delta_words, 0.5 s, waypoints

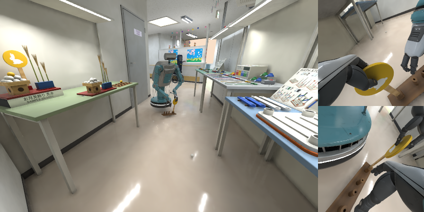R 160 821 2072, -22 97 -15, 79 26 55, 96, tips 15 -12 123, 21 105 124, 4 107 125. L 316 750 2176, -17 97 -17, -56 5 83, 3, tips 15 -38 124, 21 -56 125, 4 -56 125. Base. Camera 1036, -1 37 93, 100 1 0

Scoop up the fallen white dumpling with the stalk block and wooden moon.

R right 0t500500501i500501500m500500500 L right 22 down 4 away 14 tipnear 3 tipleft 4 close 3t499481493i499511496m500506498 B500500500
